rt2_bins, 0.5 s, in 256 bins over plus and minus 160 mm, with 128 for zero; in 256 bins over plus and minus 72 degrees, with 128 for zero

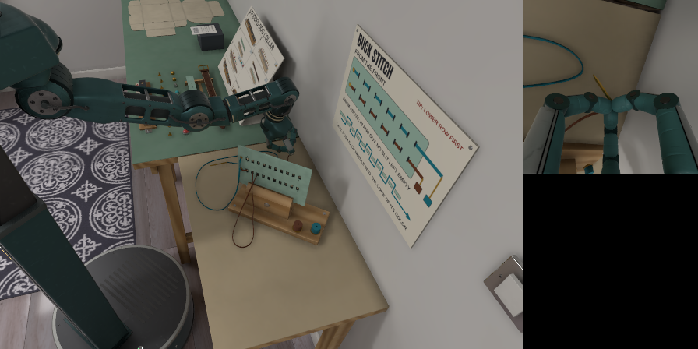R 590 -343 50, 24 -35 -91, 43 -80 42, 0, tips 0 -7 136, 9 5 136, -7 4 137. Base. Camera -194 -753 889, 56 37 -74, 59 -81 4

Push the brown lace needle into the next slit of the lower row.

0 127 110 142 113 151 182 255 128 126 130 130 130 130 126 129 130 128 128 128
